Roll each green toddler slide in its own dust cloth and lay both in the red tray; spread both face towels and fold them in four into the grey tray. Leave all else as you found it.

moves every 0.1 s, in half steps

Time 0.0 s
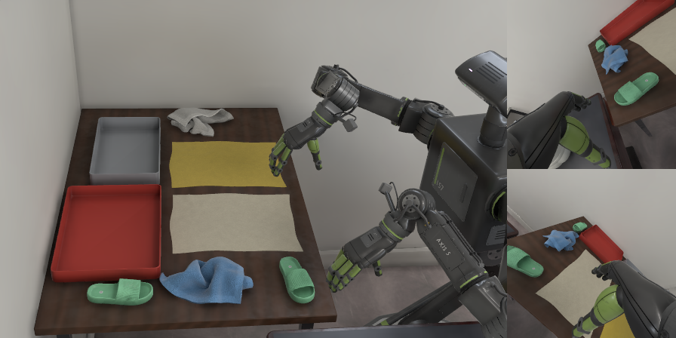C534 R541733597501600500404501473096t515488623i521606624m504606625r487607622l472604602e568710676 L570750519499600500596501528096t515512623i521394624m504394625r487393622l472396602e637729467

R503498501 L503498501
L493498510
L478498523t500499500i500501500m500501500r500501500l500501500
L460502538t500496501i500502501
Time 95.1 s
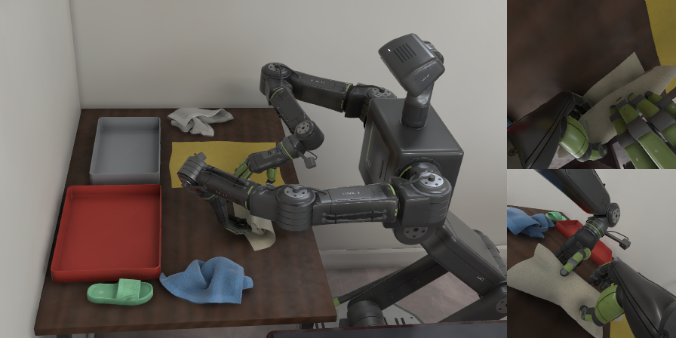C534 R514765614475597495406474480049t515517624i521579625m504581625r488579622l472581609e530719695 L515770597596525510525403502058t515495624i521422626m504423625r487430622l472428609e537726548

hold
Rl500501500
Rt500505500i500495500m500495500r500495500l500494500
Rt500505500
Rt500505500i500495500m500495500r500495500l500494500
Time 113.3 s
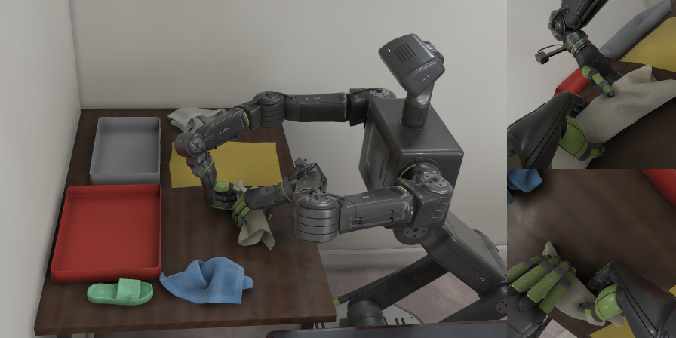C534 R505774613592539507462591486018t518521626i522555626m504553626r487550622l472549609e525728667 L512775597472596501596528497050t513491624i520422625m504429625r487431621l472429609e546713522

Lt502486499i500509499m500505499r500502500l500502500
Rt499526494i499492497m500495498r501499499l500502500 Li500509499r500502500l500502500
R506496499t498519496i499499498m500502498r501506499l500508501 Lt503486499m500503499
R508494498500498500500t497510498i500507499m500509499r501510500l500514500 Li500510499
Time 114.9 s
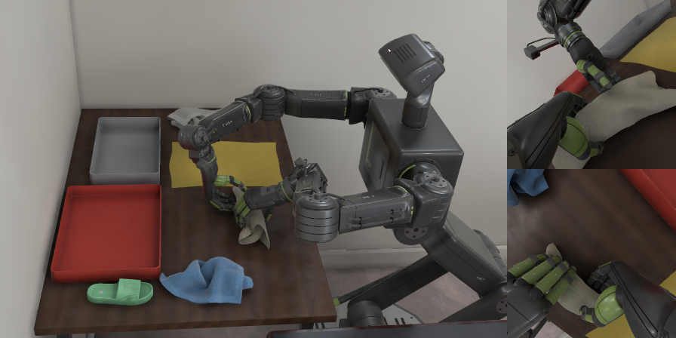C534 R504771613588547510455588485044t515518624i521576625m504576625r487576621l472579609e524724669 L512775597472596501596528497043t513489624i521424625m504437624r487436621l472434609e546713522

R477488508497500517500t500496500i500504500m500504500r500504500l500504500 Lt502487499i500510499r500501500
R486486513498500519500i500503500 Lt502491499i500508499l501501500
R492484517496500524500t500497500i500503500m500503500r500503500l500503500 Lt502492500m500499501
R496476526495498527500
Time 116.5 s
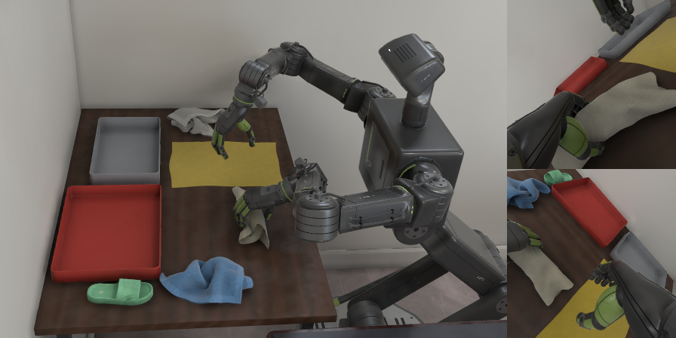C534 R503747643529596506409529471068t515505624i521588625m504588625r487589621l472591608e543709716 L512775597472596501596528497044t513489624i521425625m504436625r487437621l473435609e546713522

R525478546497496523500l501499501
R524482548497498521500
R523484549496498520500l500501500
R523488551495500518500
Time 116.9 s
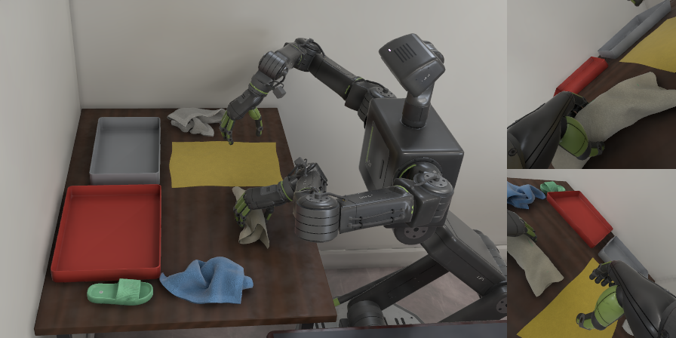C534 R507744653514599504406514469070t515505624i521589625m504589625r487590621l473590609e554711728 L512775597472596501596528497044t513489624i521425625m504436625r487437621l473435609e546713522

R523490551495500518500
R522494543496500515500
R516496530496500511500
R509498516
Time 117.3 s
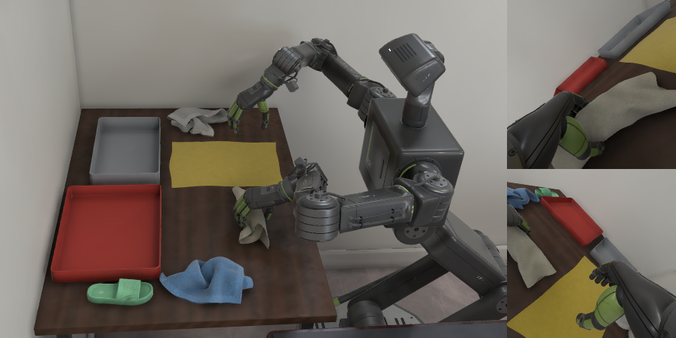C534 R511743663500600500405500469070t515505624i521589625m504589625r487590621l473591608e567715737 L512775597472596501596528497044t513489624i521425625m504436625r487437621l473435609e546713522

R503498503
hold
hold
hold
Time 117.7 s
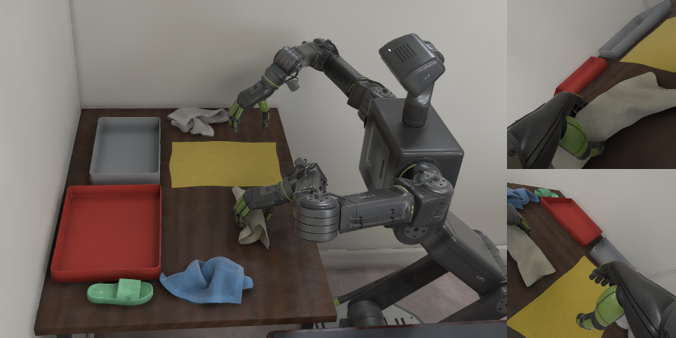C534 R511743664500600500405500469070t515505624i521589625m504589625r487590621l473591608e568715737 L512775597472596501596528497044t514489624i521425625m504436625r487437621l473435609e546713522

hold
hold
R503498497
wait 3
L502498499499500498500i499506500m500499500r500499500l500499500
L499498498t502493500i499502500m500494500r500493501l499493500
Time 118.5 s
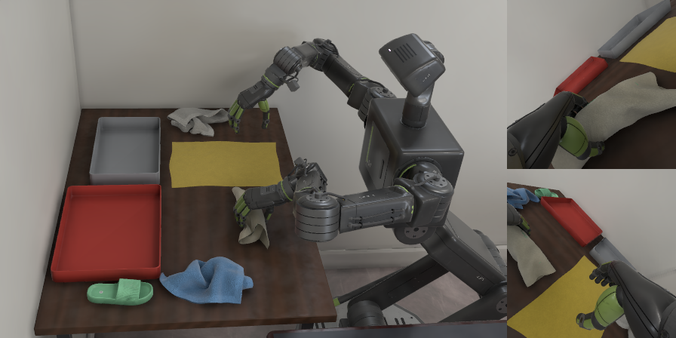C534 R511743664500600500405500469070t515505624i521589625m504589625r487590621l473591608e568715737 L512775597472596501596528497044t514489624i521425625m504436625r487437621l473435609e546713522

L499500498500498496500t502495500i500498500m500488500r500488501l500487500
L499500498501498493500t501497500i500496500m500486500r500485500l500485500
L497500499501498493500t501499500i500495500m500489500r500488500
L497500499499498494500t501501500i500495500m500493500r500492500l500492500
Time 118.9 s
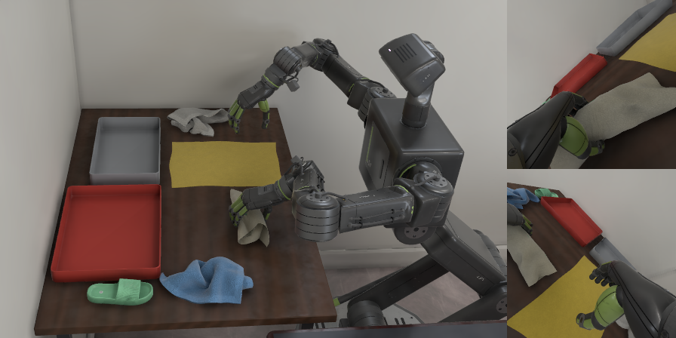C534 R511743664500600500405500469070t515505624i521589625m504589625r487590621l473591608e568715737 L511775597477597500597523498052t515487624i521420626m504421625r487421622l472419610e546713522

L498500501499498494500t501504500i500495500m500495500r500494500
L500498500502498495500t500504500i500496500m500495500r500495500l500495500
L499498498502500495500t500504500i500497500m500495500r500495500l500496499
R503496497 L499500498499498494500t500505500i500496500m500495500r500495500l500495499e499492503
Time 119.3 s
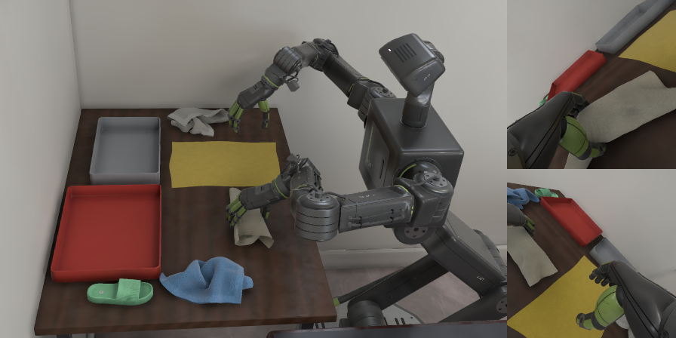C534 R511743664500600500405500469070t515505624i521589625m504589625r487590621l473591608e568715737 L511776597482598501598518499062t515492625i521414626m504414625r487414622l472412609e546713522

L499500498499498494500m500496500e499490503
L500500500499498494500t500505500i500495500m500495500r500495500l500497499
L500500500499498494500l500497499
L500500500500498496500t500505500i500495500m500495500r500495500l500496498
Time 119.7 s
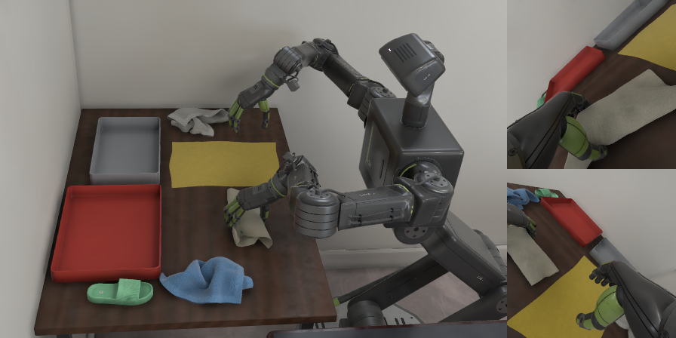C534 R511743664500600500405500469070t515505624i521589625m504589625r487590621l473591608e568715737 L510776597486599500599514501072t515497625i521409626m504409625r487409622l472409609e545711523

Ll500495498
L502498499501500497500t500505500i500496500m500495500r500495500l500495498
L500498500500498496500i500497500
L499500498500498496500t500505500i500495500m500496500r500495499l500495498
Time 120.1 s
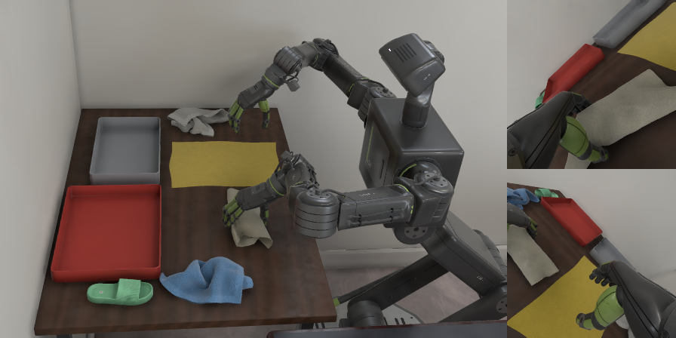C534 R511743664500600500405500469070t515505624i521589625m504589625r487590621l473591608e568715737 L510776598489599500599511502084t515503625i521404626m504403625r487403622l472403606e545711523

L502500499500498496500i500497500
L502500499500498496500t500504500i500496500m500495500r500496500l500496498
L502500499500498496500
Lt500503500i500497500m500496500r500497500l499497498
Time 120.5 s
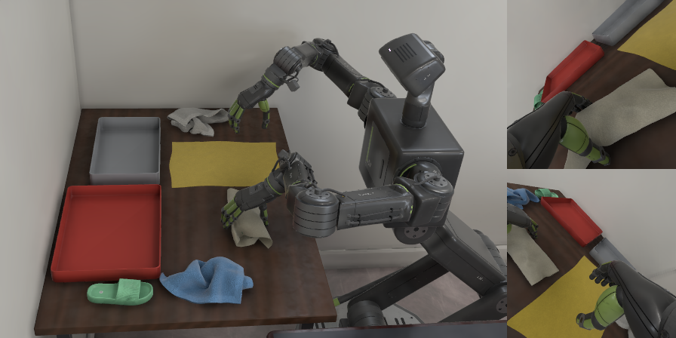C534 R511743664500600500405500469070t515505624i521589625m504589625r487590621l473591608e568715737 L510777598493600499600507503095t515508624i521398625m504398625r487398622l472399604e545712524

L501498497501500497500
hold
L500498500
L500498500500498500500
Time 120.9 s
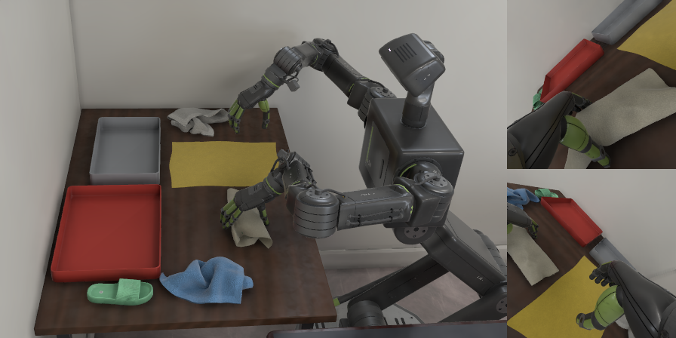C534 R511743664500600500405500469070t515505624i521589625m504589625r487590621l473591608e568715737 L510777598494600500600506503096t515510624i521398626m504397626r487396621l472401605e545712524

L502498499
L504498498500500500500
hold
hold
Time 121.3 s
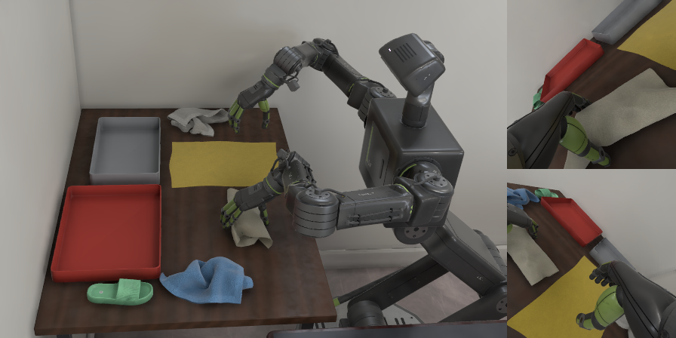C534 R511743664500600500405500469070t515505624i521589625m504589625r487590621l473591608e568715737 L510777598494600500600506504096t515509624i521398626m504397626r487396621l472401605e545712524

hold
hold
L501498497
hold
L501498497
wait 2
L502498499t500499501i500499500m500501500r500501500l500497499
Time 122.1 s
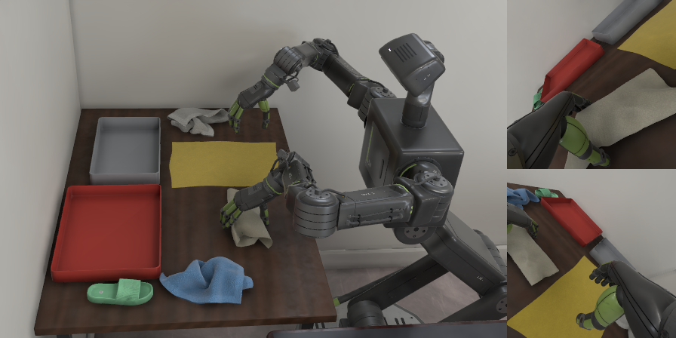C534 R511743664500600500405500469070t515505624i521589625m504589625r487590621l473591608e568715737 L510777598494600500600506504096t515510624i521398626m504397626r487396621l472401605e545712524

L501498502t500497501i500501500m500503500r500503500l500499499
L500498504t500492502i499500500m500501500
L501498506t500496500i500502500m500504500r500503500l500501500
L501500506t500498501m501500500r500504500l500503502
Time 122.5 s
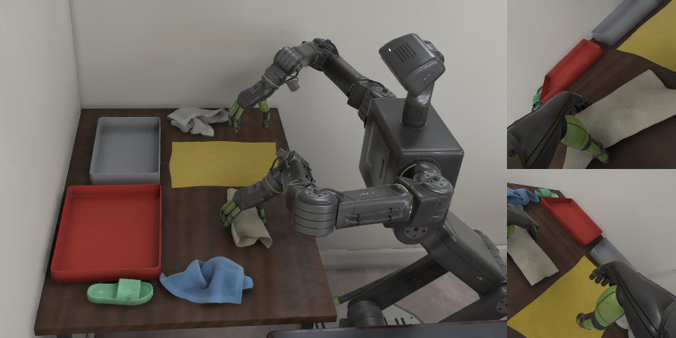C534 R511743664500600500405500469070t515505624i521589625m504589625r487590621l473591608e568715737 L510777599494600500600506504090t515504625i521399626m504399625r487400621l472400604e544712525

L500500504t500496501i500504501m500501500r500504500
L500498504t500501500i500499500r500504500l500503502
Lt500499500i500501500m500502500
L501498502t500495501i500503501m500503500
